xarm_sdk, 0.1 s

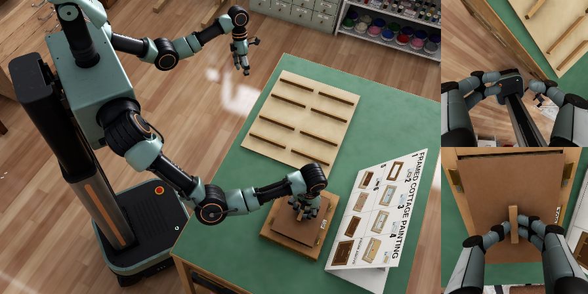R 525 -512 861, 0 -2 -100, 61 -79 2, 9, tips 0 -14 145, 12 12 146, -12 12 146. L 621 109 926, -6 -33 -94, -16 -93 33, 41, tips 0 30 129, 12 -29 131, -12 -29 131. Base. Camera 37 -912 2153, 23 50 -84, 90 -44 -2
right.set_servo_cartesian([524.9, -511.7, 860.5, 179.1, 0.4, 37.6])
right.set_gripper_position(59)
right.move_thumb(0.0, -14.0, 144.9)
right.move_index(11.5, 11.9, 146.0)
right.move_middle(-11.5, 11.9, 146.2)
left.set_servo_cartesian([621.5, 109.1, 926.3, 160.5, 0.0, -9.7])
left.set_gripper_position(277)
left.move_thumb(0.0, 29.6, 129.1)
left.move_index(11.5, -28.5, 130.8)
left.move_middle(-11.5, -28.6, 130.7)
base.move(0.0, 0.0, 0.0)

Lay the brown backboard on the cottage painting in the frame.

right.set_servo_cartesian([524.8, -513.6, 857.2, 178.1, -0.6, 37.1])
right.set_gripper_position(0)
right.move_thumb(0.0, 0.1, 138.7)
right.move_index(11.5, 1.1, 141.9)
right.move_middle(-11.5, 0.2, 141.9)
left.set_servo_cartesian([621.2, 109.0, 926.5, 160.4, -0.1, -9.7])
left.set_gripper_position(278)
left.move_thumb(0.0, 29.4, 128.8)
left.move_index(11.5, -28.8, 130.9)
left.move_middle(-11.5, -28.3, 130.8)
base.move(-0.1, 0.0, 0.0)
